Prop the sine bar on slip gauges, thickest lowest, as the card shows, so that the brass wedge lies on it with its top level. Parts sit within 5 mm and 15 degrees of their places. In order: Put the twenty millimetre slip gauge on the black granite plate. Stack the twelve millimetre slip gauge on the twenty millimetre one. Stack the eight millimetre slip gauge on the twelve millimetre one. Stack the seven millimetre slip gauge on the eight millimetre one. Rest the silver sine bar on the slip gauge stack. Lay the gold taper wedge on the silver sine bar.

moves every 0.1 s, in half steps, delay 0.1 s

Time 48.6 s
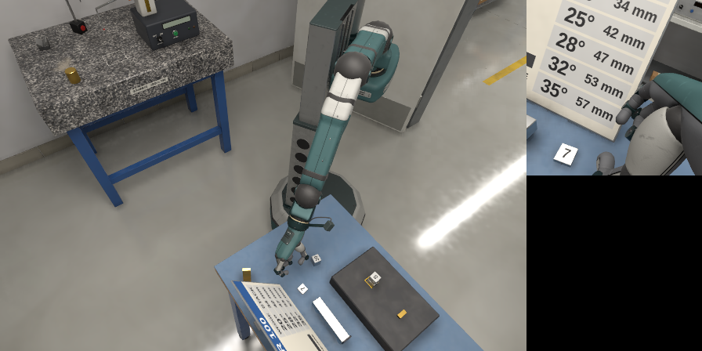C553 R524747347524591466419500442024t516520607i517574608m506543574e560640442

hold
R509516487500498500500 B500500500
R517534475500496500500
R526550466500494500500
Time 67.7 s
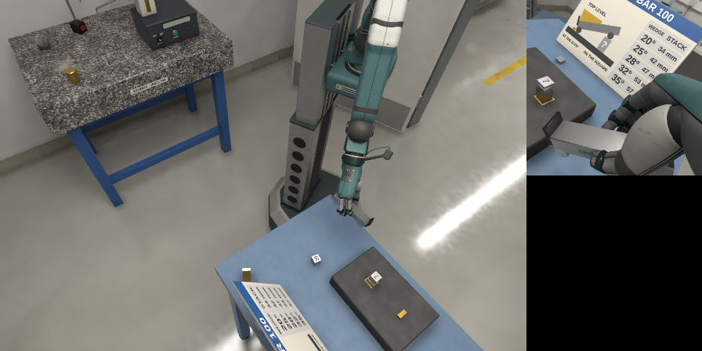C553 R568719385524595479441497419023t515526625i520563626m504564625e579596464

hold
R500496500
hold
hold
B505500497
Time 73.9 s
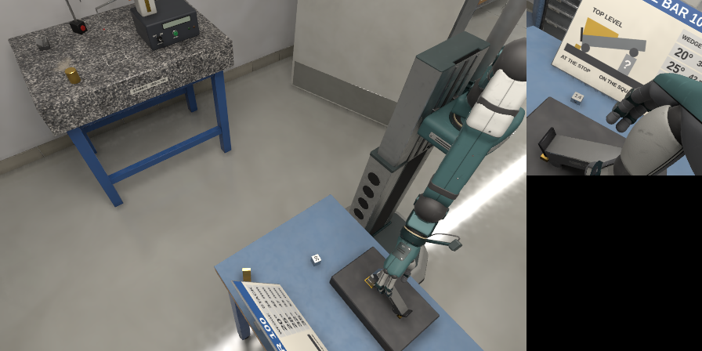C553 R591727329513596474418496443049t515515624i521578625m504579625e629601395

R516500515512472521500
R517500514512472521500
R518502516512472521500
R516502517512472521500
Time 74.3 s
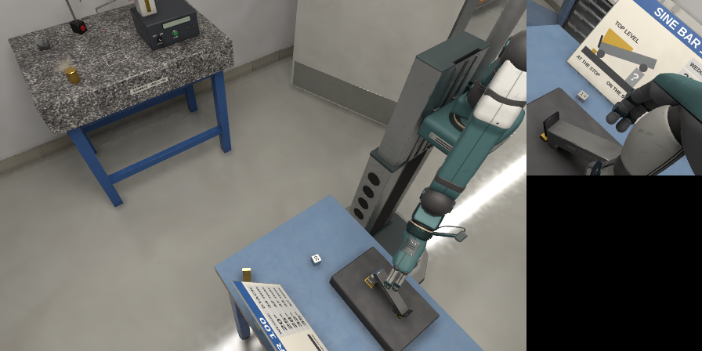C553 R593726333502599484432490428049t515515624i521578625m504579625e632598397

R516502517512472521500
R514500516512472521500
R515502518512474521500
R514500516512474521500
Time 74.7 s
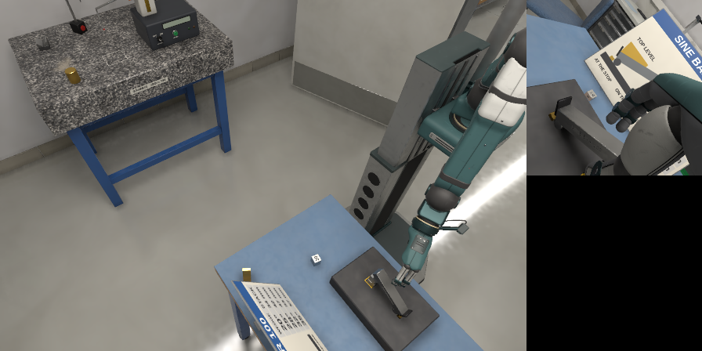C553 R596726337488599492451487414049t515515624i521578625m504579625e633597398

R512500517512472521500
R512500517511472524500
R512506517511474524500
R511512515512474521500
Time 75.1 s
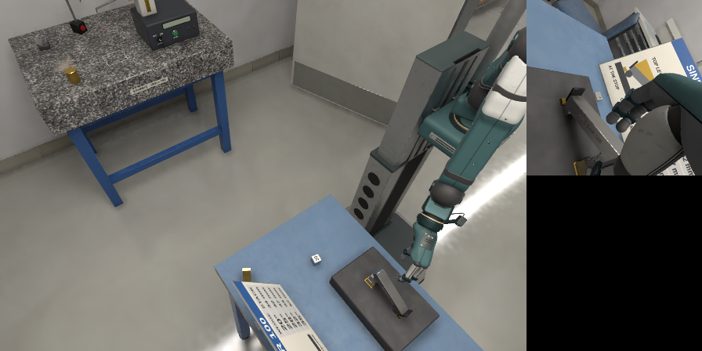C553 R598726341473596497471488405049t515515624i521578625m504579625e635596398

R511524515512474521500
R509530516513474523500
R509536516512476521500
R509538516508478518500
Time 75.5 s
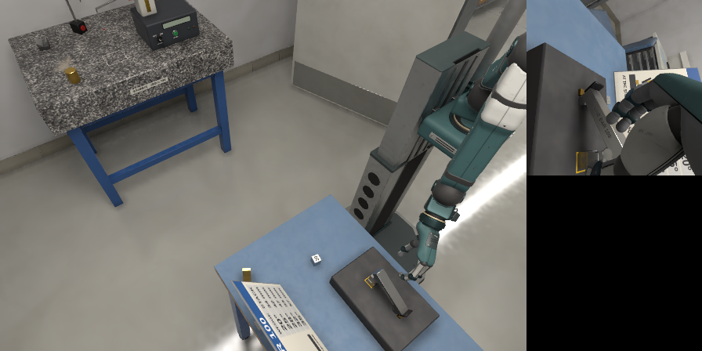C553 R600730345457590498493494400049t515515624i521578625m504579625e634598396

R508530512507484515500
R505520506504490509500
R503510503502494505500
R501504502501498502500
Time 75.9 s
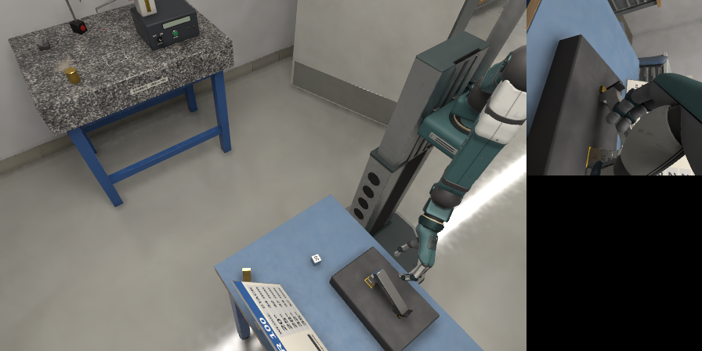C553 R601737347448585497505499400049t515515624i521578625m504579625e632603391

hold
hold
hold
B493500505
B481500515
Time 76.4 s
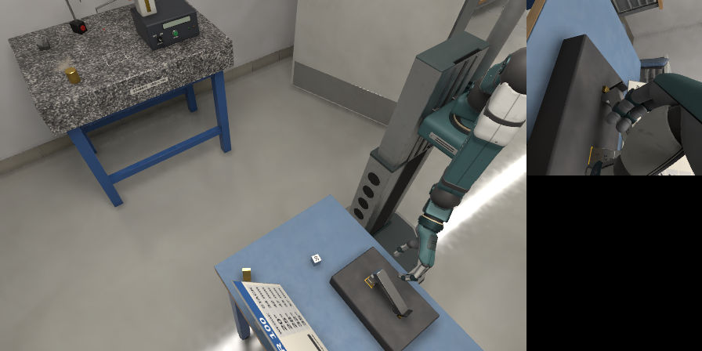C553 R601737347447585496506500400049t515515624i521578625m504579625e632604391

B468499524
R498498505 B457499532
B449498538
R502500499 B442498544
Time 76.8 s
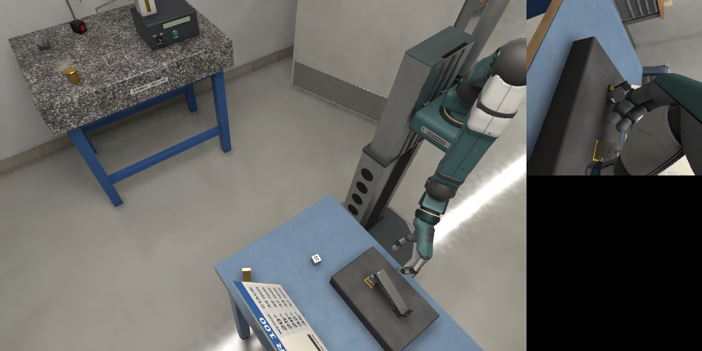C553 R601737354447585493513500401049t515515624i521578625m504579625e629604399

B438497547
B437497548
B440498545
B446498541
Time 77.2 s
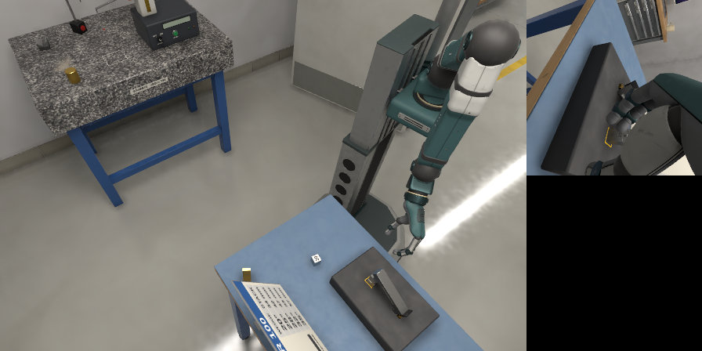C553 R600737367449585485527499404049t515515624i521578625m504579625e620604416

B455498536
B465499528
B477499516
R499502498 B489500508
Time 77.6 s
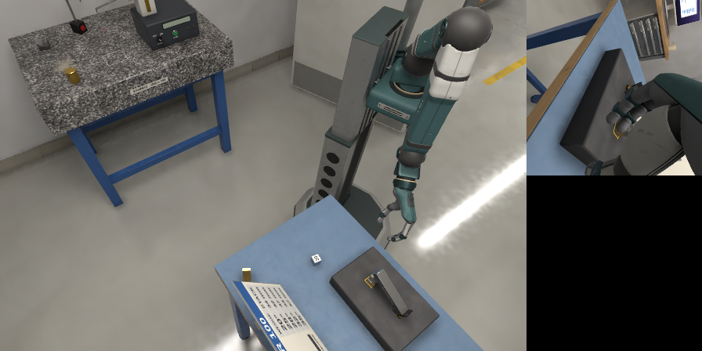C553 R597737378451585480538499407049t515515624i521578625m504579625e612604428

B496500506
B495500512
R500498500 B489499521
R499498503 B483499530
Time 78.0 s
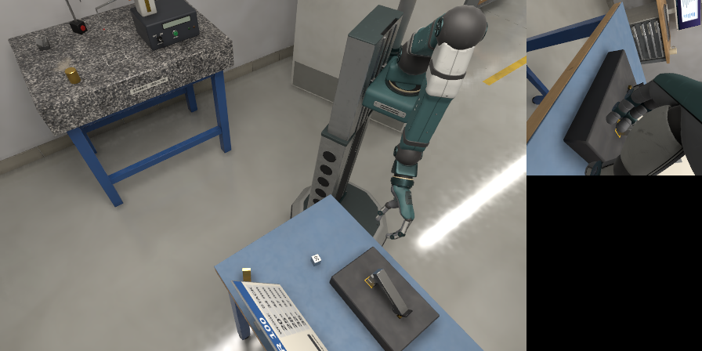C553 R597737379451585479540500408049t515515624i521578625m504579625e611604430

B479499536
B474499543
B470498550
B466498557
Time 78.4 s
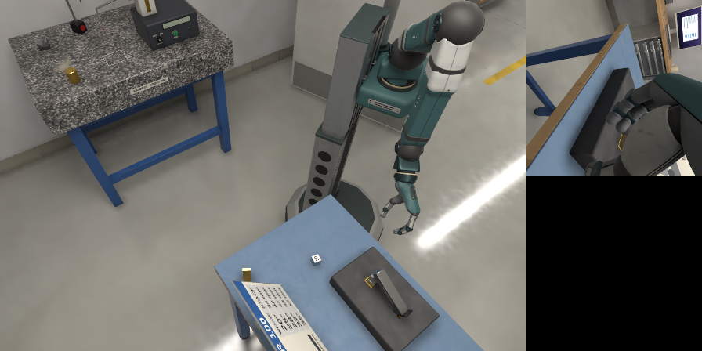C553 R603737383454585473550500413049t515515624i521578625m504579625e611604435

R500498500 B463498562
B460497568
B457497574
B456497575
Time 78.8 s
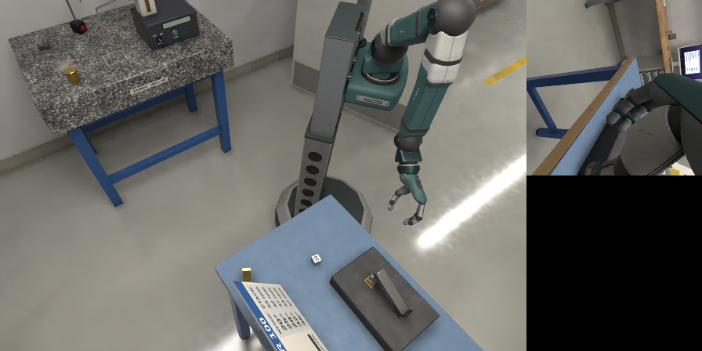C553 R612737391460585465566500425049t515515624i521578625m504579625e610604444

R500500500 B454496578
B453496581
B453496580
B454496579
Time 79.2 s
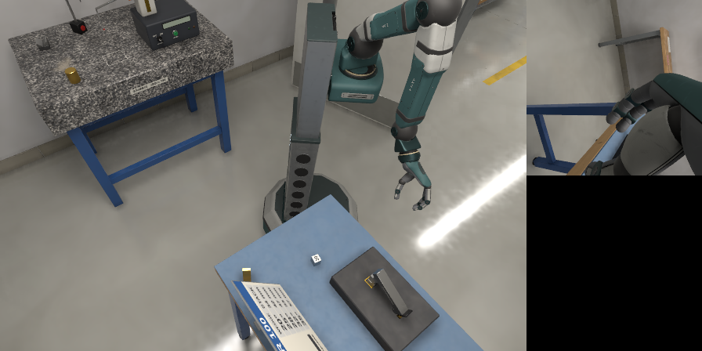C553 R620737404470585456582500443049t515515624i521578625m504579625e605604455

B454496578
B455496576
B457496574
B459497569
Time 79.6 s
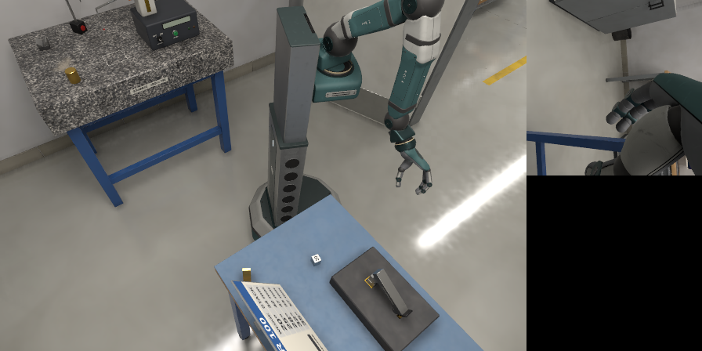C553 R625737418481585450593500464049t515515624i521578625m504579625e598604464

B462497563
B466497558
B470498551
B473498543
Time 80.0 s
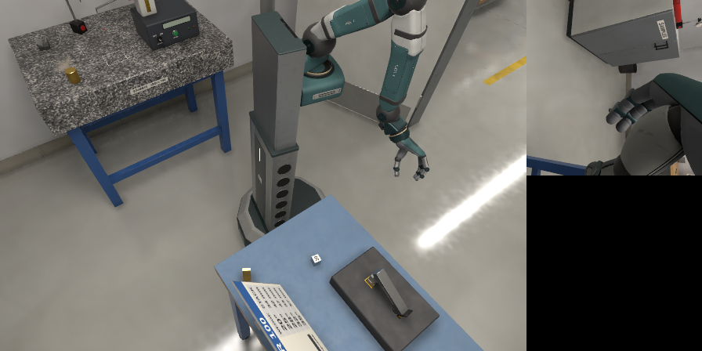C553 R627737431492585448599499484049t515515624i521578625m504579625e591604471

R500500500 B478498536
B482499528
R502500499 B487499519
B492499512
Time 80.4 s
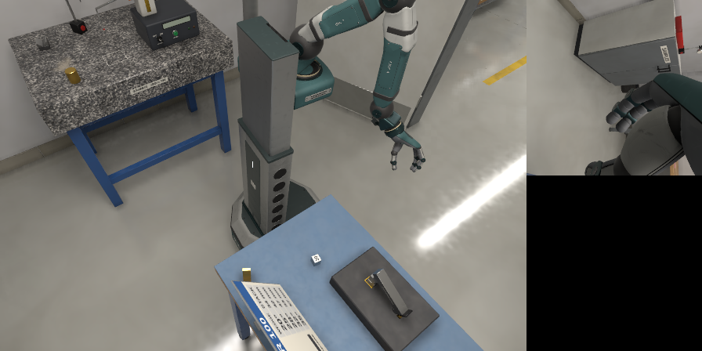C553 R626737439498585447600499496049t515515624i521578625m504579625e586604474

R499500498 B497499506
R500502500 B497499503
B492499503
B484499502
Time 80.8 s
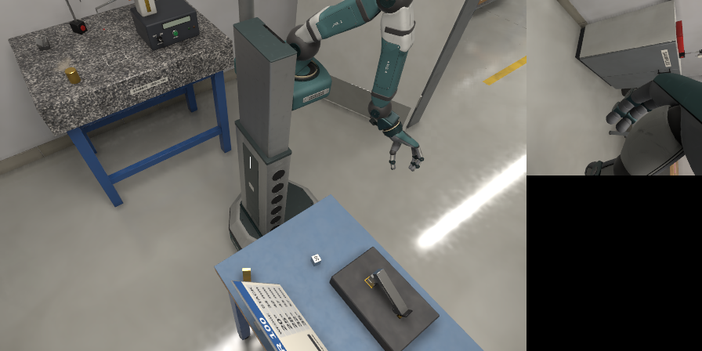C553 R625737439499585447600500498049t515515624i521578625m504579625e584604473

B477499499
B471499496
B465500494
B459500493
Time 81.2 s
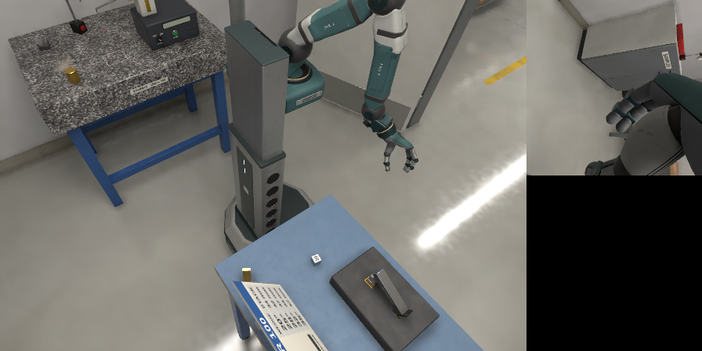C553 R618737437500585447600500500049t515515624i521578625m504579625e577604470

B453500495
B448500496
B444501496
B440501496
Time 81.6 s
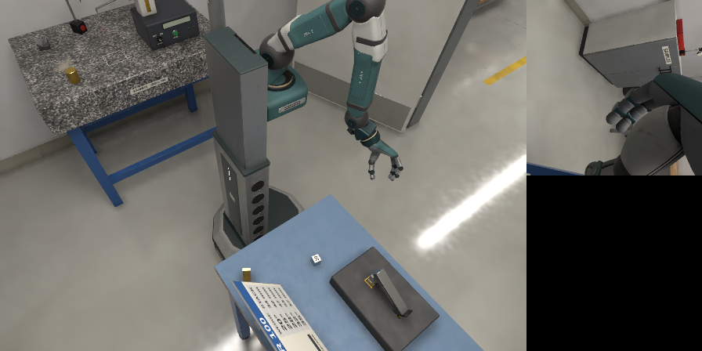C553 R602737427501585447600500501049t515515624i521578625m504579625e560604460

B436501499
B433501500
B431501501
B429502502
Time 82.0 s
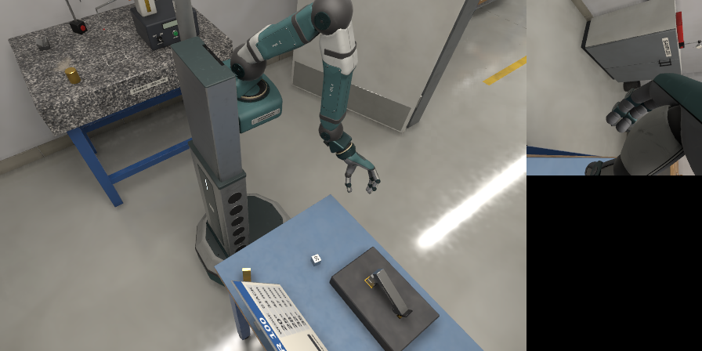C553 R579737413501585447600500501049t515515624i521578625m504579625e537604445

B428501504
B427501506
B428501506
B428501506
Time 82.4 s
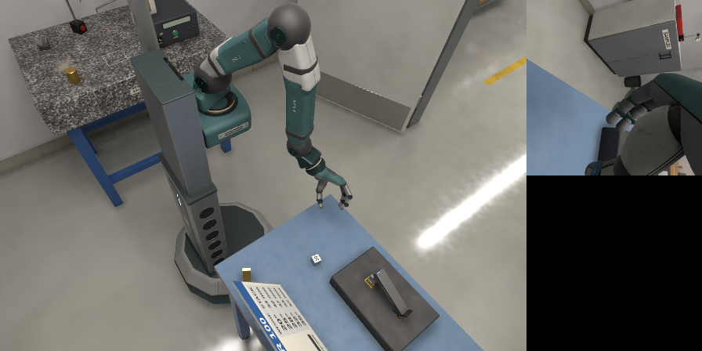C553 R553737397502585447600500502049t515515624i521578625m504579625e512604429

B429501507
B431501507
B434501507
B437500508
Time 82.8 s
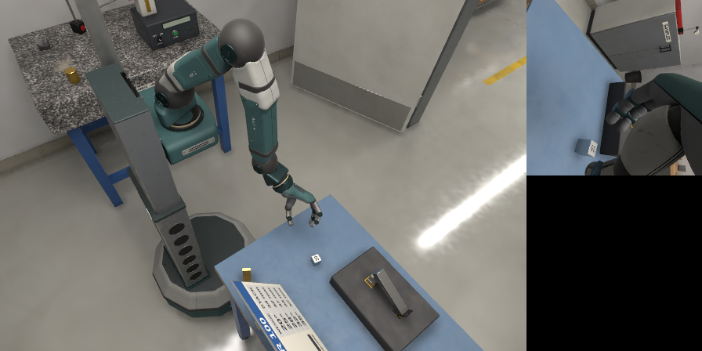C553 R528737380502585447600500503049t515515624i521578625m504579625e486604412

B441500507
B446500505
B450501504
B455501504
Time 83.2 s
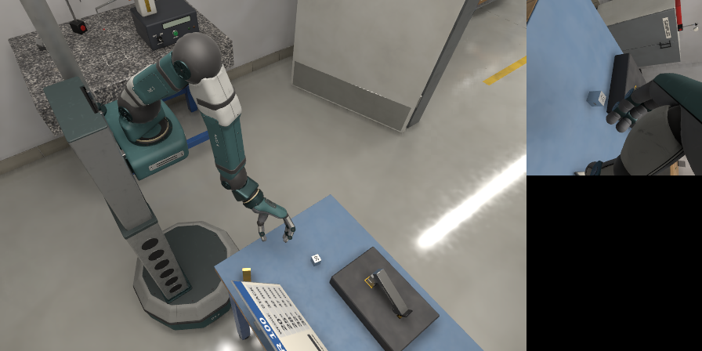C553 R508737367503585447600500505049t515515624i521578625m504579625e465604399

B461500505
B466500505
B472500503
B479500501
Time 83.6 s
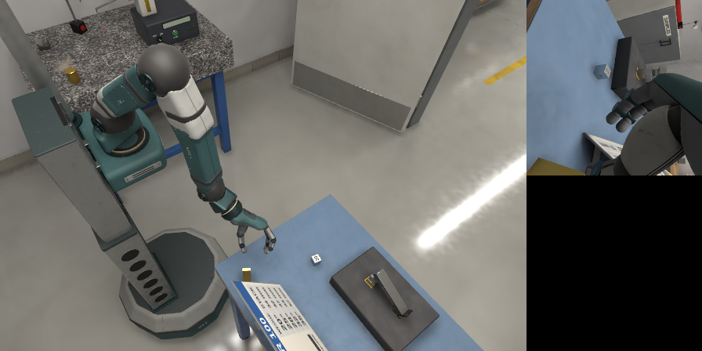C553 R494737359504585447600500506049t515515624i521578625m504579625e451604389

B486500501
B493501500
hold
hold
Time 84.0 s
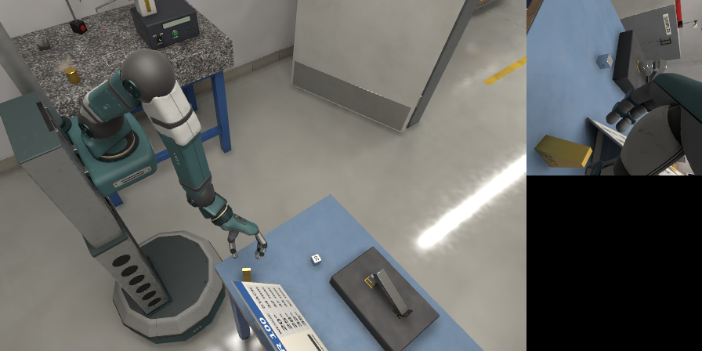C553 R489737355504585447600500507049t515515624i521578625m504579625e446604386

hold
hold
R500522491500502500500t501501500i500499500 B500500500
R503546481500504500500m500499500
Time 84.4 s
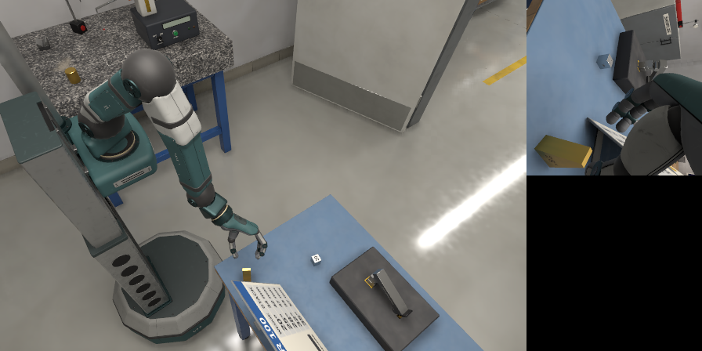C553 R489737355504585447600500507049t515515624i521578625m504579625e446604385

R502562475500504500500
R499566474500506500500
R497556479
R498542486500504500500i500501500
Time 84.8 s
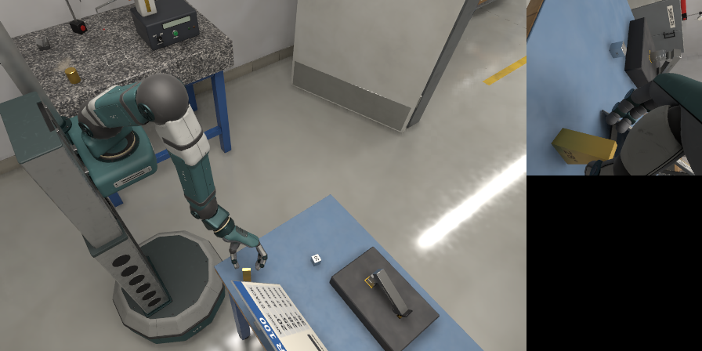C553 R489749350502585447600500503047t515515624i521578625m504578625e452615379

R499530487
R500522489
R499514494
hold
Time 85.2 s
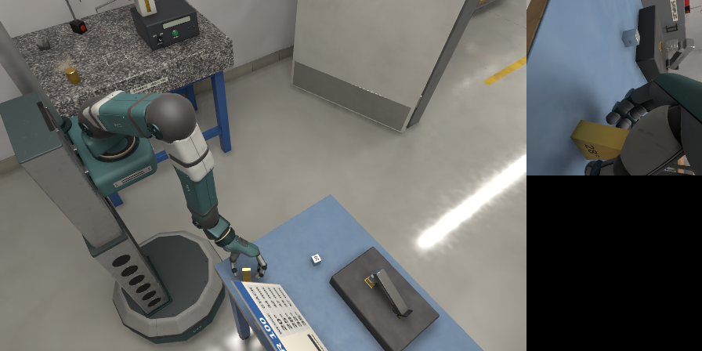C553 R489757347501585447600500501047t515516624i521578625m504578625e454622375

R500500500500500500500
hold
Rt500505500i500495500m500495500
hold
Rt500505500i500495500m500495500
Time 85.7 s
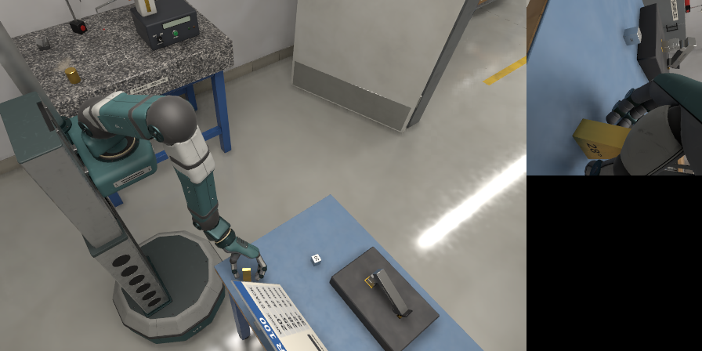C553 R489757347501585447600500501046t516517624i521577625m504577625e455623375

Rt500504500i500495500m500495500
Rt500504500i500495500m500495500
Rt499504500i500495500m500495500
Rt499504500i500495500m500495500
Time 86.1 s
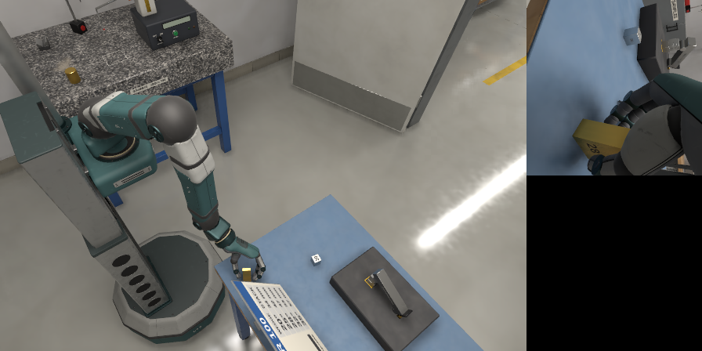C553 R489757347501585447600500501033t516522624i521570625m504570625e454623375

Rt500504500i500495500m500495500
Rt500505500i500495500m500495500
Rt500505500i500495500m500498500
Rt500502500i500494500m500501500
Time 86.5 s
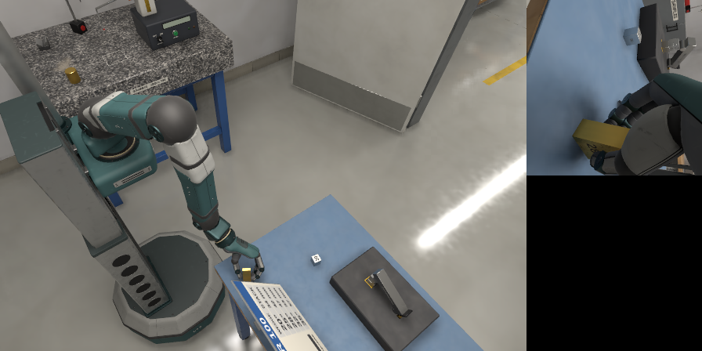C553 R489757347501585447600500501023t515527625i521564626m504565625e454623375

R498500501t501507498i500496498m500497499
Rt501514496i499492497m500494498
Rt502520493i499488495m500492497
R500496500t502519494
R500478500t502519494i499487496m500492497
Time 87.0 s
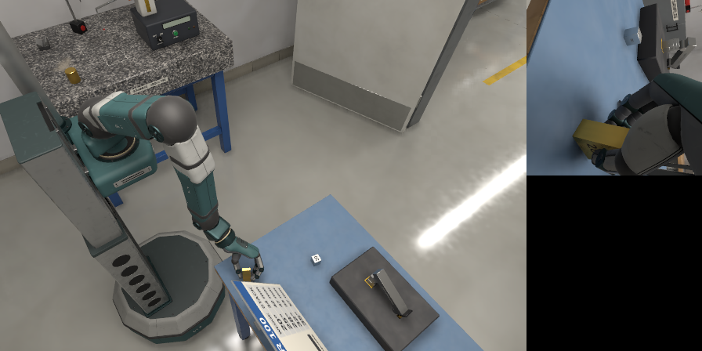C553 R489757347501585447600500501019t515529624i521563625m504564625e455623375

R502454499
R502430499t501519494
R500418500
R500418500
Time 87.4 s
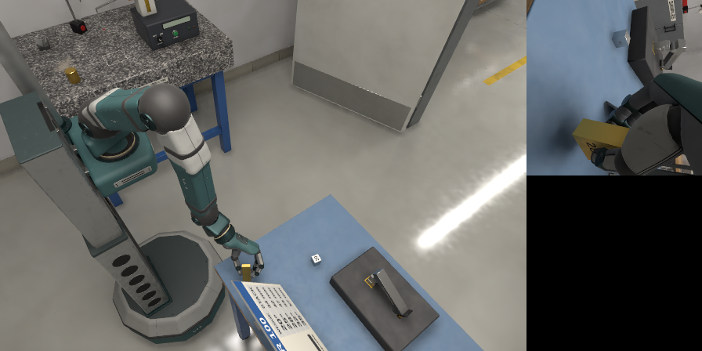C553 R489749347501585447600500501019t516529624i521563625m504563625e451615378

R500428500
R500448500
R498466501
R497482499
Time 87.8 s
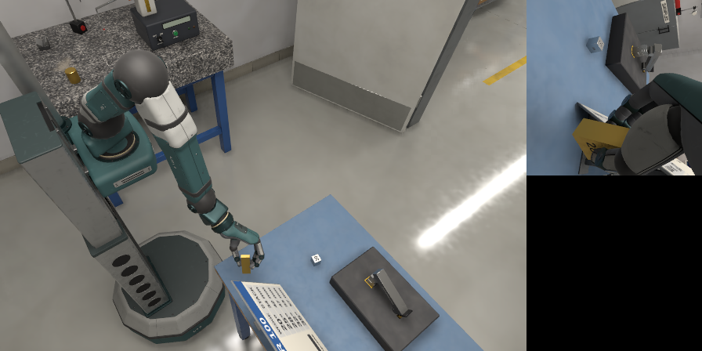C553 R489734347501585447600500501019t516529624i521563625m504563625e442602384

Rt500519494
hold
R500498500
hold
B504500500
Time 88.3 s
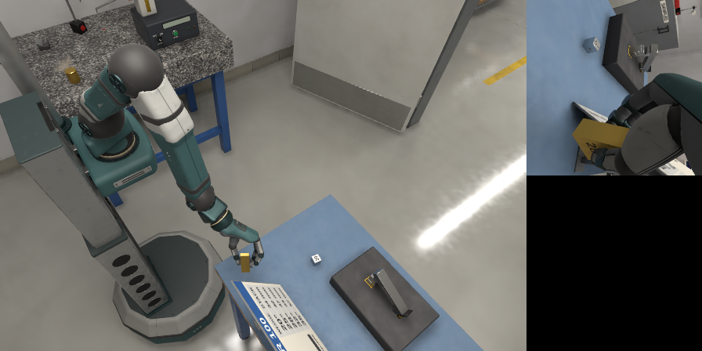C553 R489732347501585447600500501019t516529624i521563625m504563625e441600384

B510500500
B517500499
Rt499519494 B524500498
B531500498
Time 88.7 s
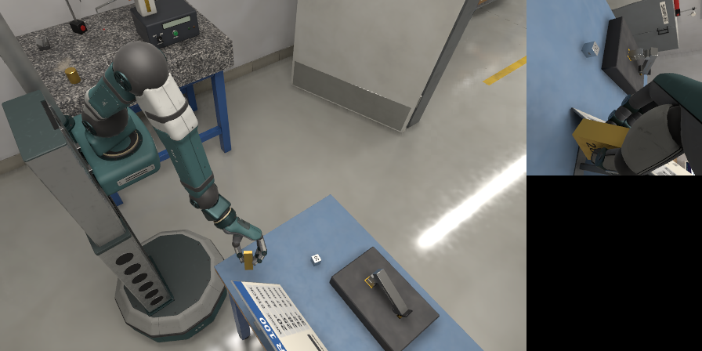C553 R492732350501585447600500501019t516529624i521563625m504563625e444600387

B538500498
B544500497
B549500497
B555500497
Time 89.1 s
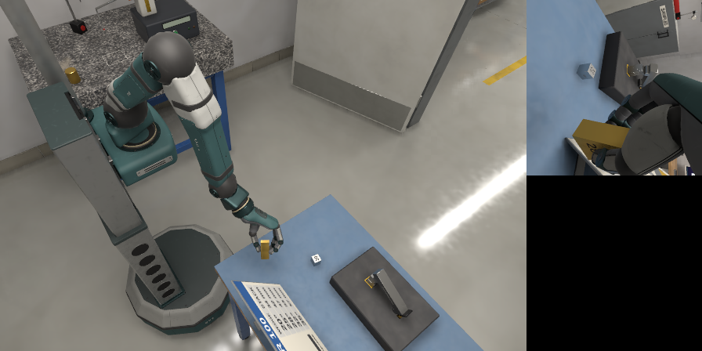C553 R505732359501585447600500501019t515529624i521563625m504563625e457600396

B559500498
B563500498
B566500498
B569500498
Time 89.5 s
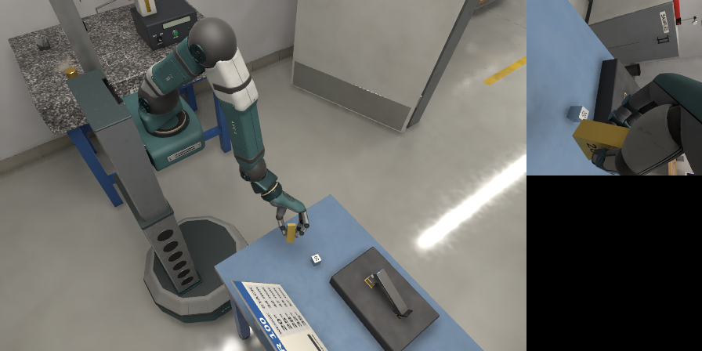C553 R525732373500585447600500500019t515529624i521563625m504563625e477600410

B571500498
B572499498
B572499497
B572500499
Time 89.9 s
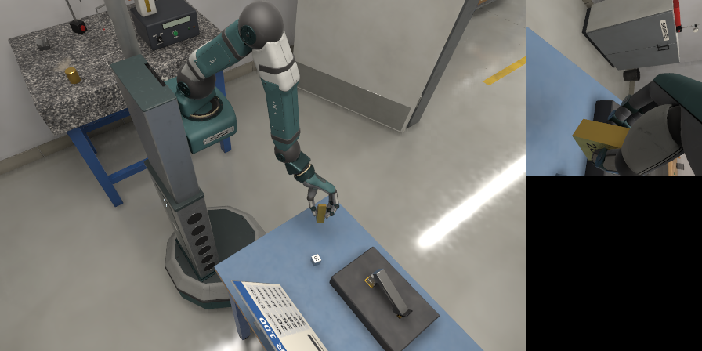C553 R550732390500585447600500500019t515529624i521563625m504563625e502600428

B570500500
B569500499
B567500498
B563500498
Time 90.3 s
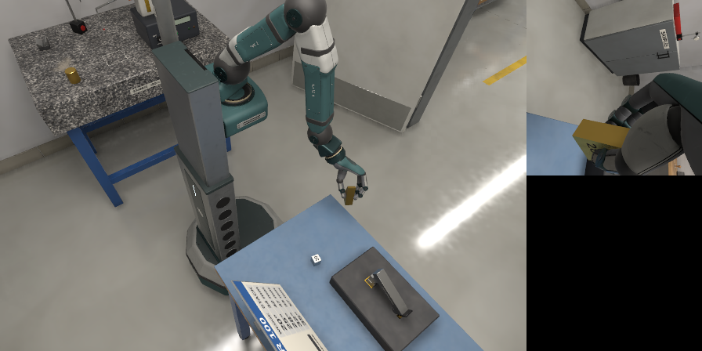C553 R575732407500585447600500499019t515529624i521563625m504563625e527600445

B559500498
B555500498
B550500498
Rt498519494m501493498 B544500499
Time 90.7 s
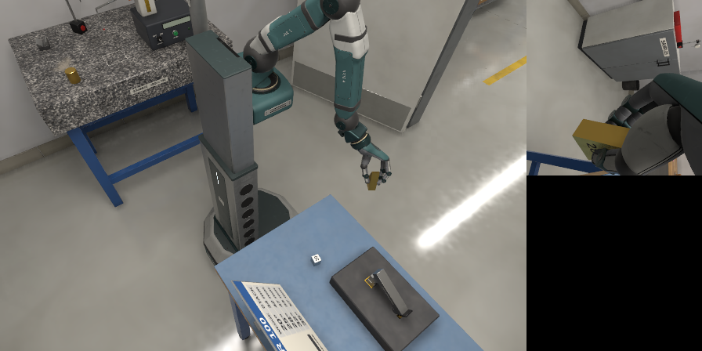C553 R596732422499585447600500499019t515529624i521563625m504563625e549600460

B538500499
B532500499
B525500499
B518500500
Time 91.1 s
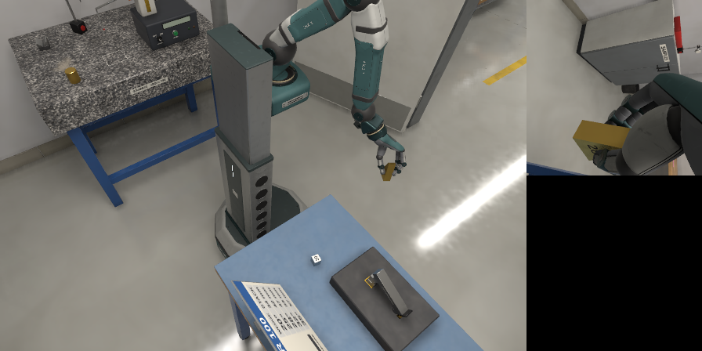C553 R610732431499585447600500498019t513529624i521562625m504564626e563600469

B511500500
Rt501518494
B504500495
B510500487
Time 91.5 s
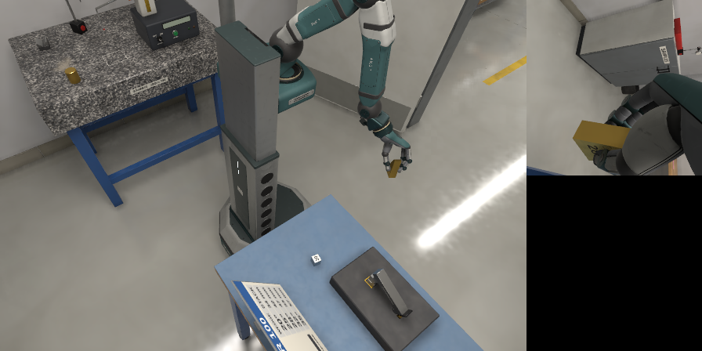C553 R614732434499585447600500498019t513529624i521562625m505564626e567600472

B517499477
B523499468
R500498500 B529499459
Rt502519494 B534498451
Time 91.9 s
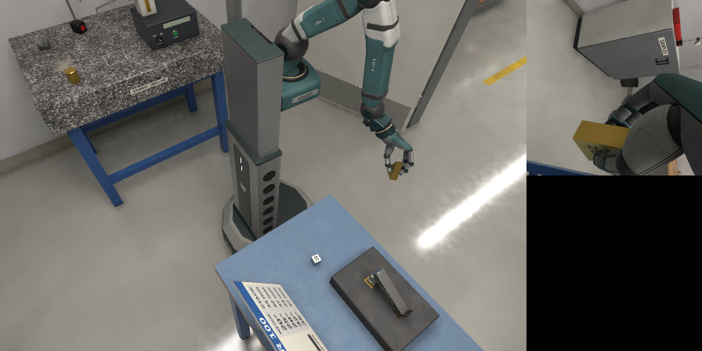C553 R615732430496585447600500492019t513529624i521562625m505564626e571600472

R500498500 B540498443
B545497439
B549497432
B552496428
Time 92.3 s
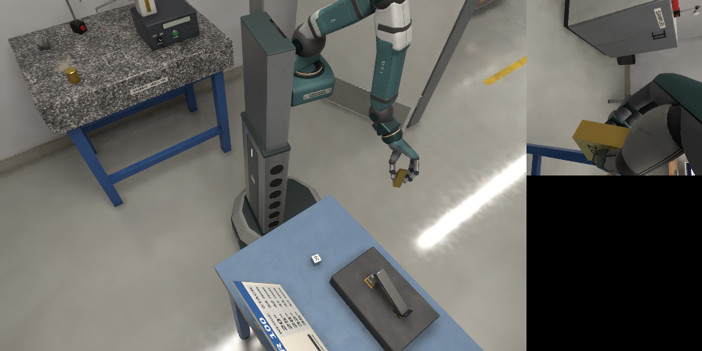C553 R617732422487585449597500475019t514529624i521562625m505564626e580600470

R499498498 B554496425
R499498498500502500500 B556496423
B557495421
B558495419
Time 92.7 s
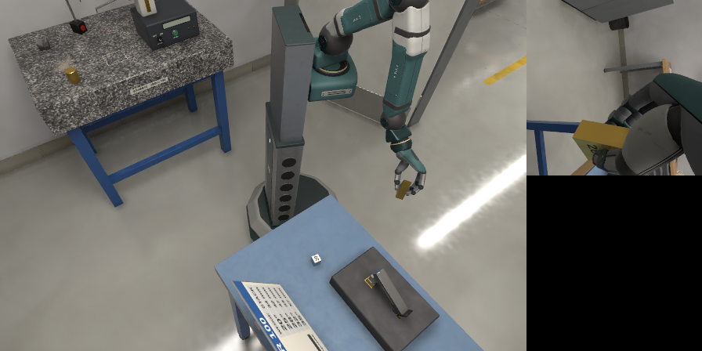C553 R617732409475585453588500453019t514529624i521562625m505564626e592600465

R500500500500500500500 B557495422
B556496424
Rt502519494m500492496 B554496426
B552496428
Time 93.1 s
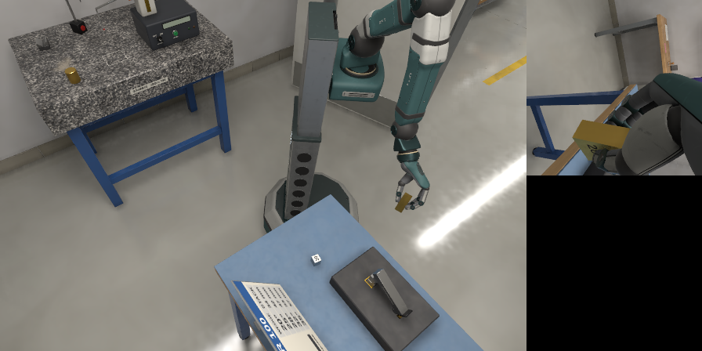C553 R614732397465585461574500433019t514529624i521562625m505564626e604600456

B547496434
B543497441
B539497448
B534498455
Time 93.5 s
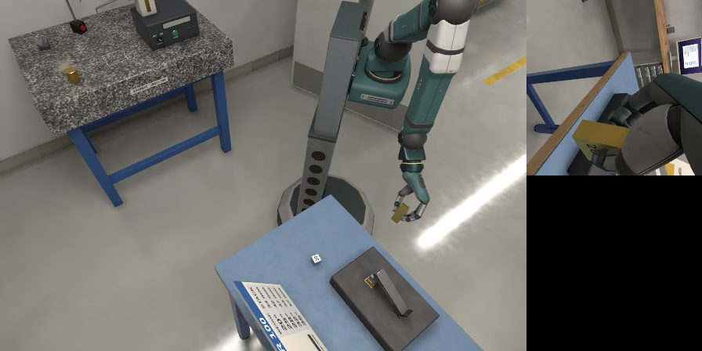C553 R609732387457585469559500419019t515529624i521562625m504563625e611600447

B528498463
B521498471
R499496503 B515499479
R501496502 B509499489
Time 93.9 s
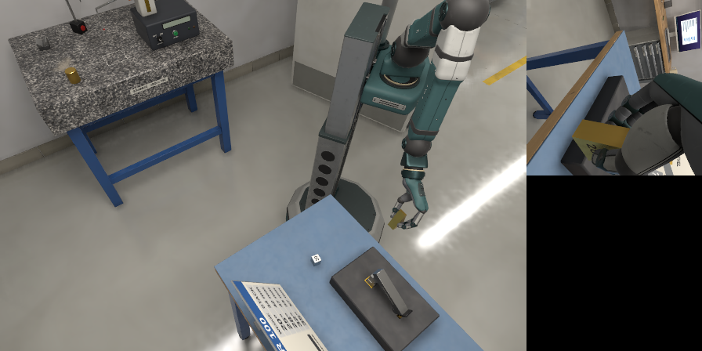C553 R606732381454585474548500413019t515529624i521562625m504563625e615600441

hold
hold
hold
hold
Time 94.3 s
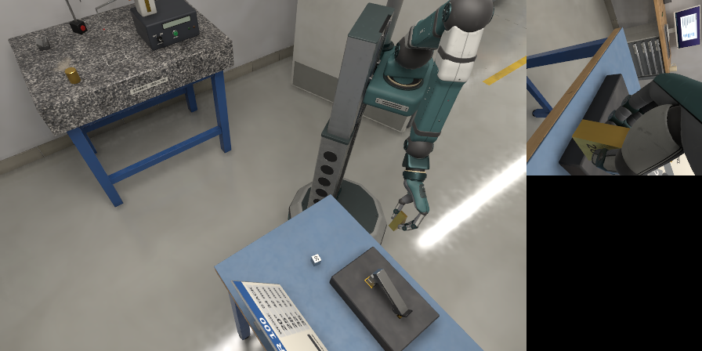C553 R606732381454585475547500412019t515529624i521562625m504563625e617600440

hold
R503498501
hold
hold
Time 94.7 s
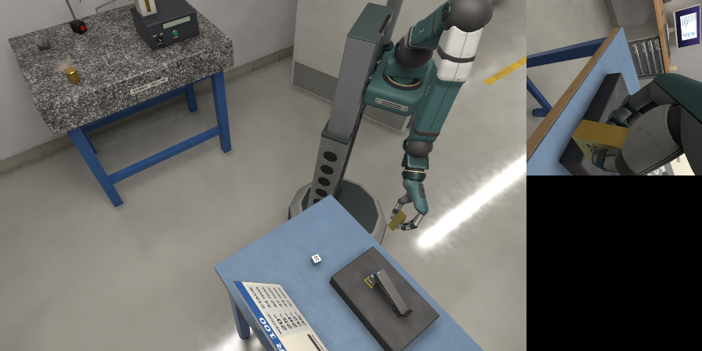C553 R606732381454585475547500412019t515529624i521562625m504563625e616600440

R500498500
hold
R499496498499502498500 B500500500
R499494492499508492500
